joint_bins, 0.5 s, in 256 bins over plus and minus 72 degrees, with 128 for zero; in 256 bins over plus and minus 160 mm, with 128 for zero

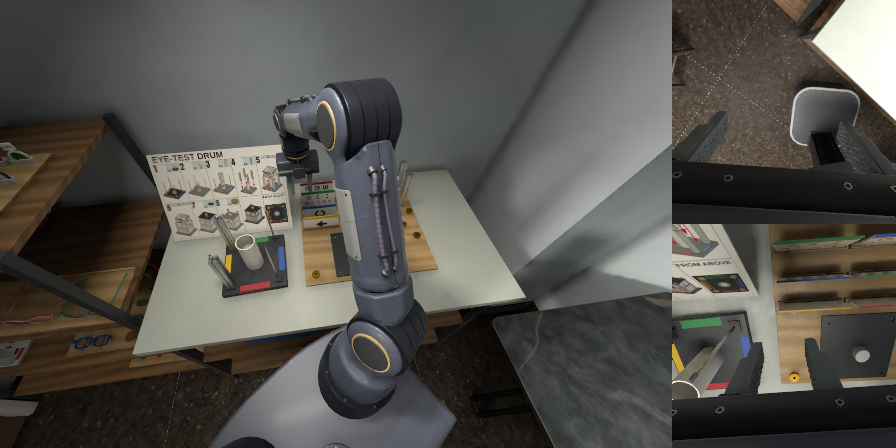R joints -7 32 -28 82 -5 64 18, 511 -347 1061, 0 1 -100, -54 -84 -1, 41. L joints 5 9 -1 90 -20 79 -2, 423 331 1173, 0 0 -100, 0 -100 0, 110. Torso joints 594. Base. Head -42 52. Camera 29 -50 1601, 46 -41 -79, -67 -74 0

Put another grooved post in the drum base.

152 123 126 126 131 127 102 95 128 128 128 128 128 128 128 255 128 128 128 128 128 128
